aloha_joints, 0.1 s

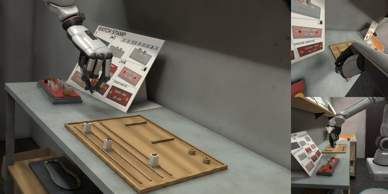R joints 0 -10 125 -53 58 60, 514 -88 106, -2 4 -100, 57 -82 -5, 3, tips 21 54 176, 34 79 178, 9 77 178, -14 61 80, -31 59 72. Torso joints 365. Base. Camera 15 -1037 388, 58 76 -27, 81 -58 12
[0.003, -0.173, 2.179, -0.919, 1.021, 1.052, 0.02, 0.021, 0.054, 0.176, 0.034, 0.079, 0.178, 0.009, 0.077, 0.178, -0.014, 0.061, 0.080, -0.031, 0.059, 0.072, 0.365, 0.000, 0.000, 0.000]

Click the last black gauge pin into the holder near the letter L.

[-0.166, -0.205, 2.210, -0.943, 1.133, 1.146, 0.00, 0.022, 0.062, 0.173, 0.032, 0.072, 0.176, 0.009, 0.074, 0.176, -0.015, 0.060, 0.080, -0.030, 0.059, 0.072, 0.365, 0.000, 0.000, 0.000]
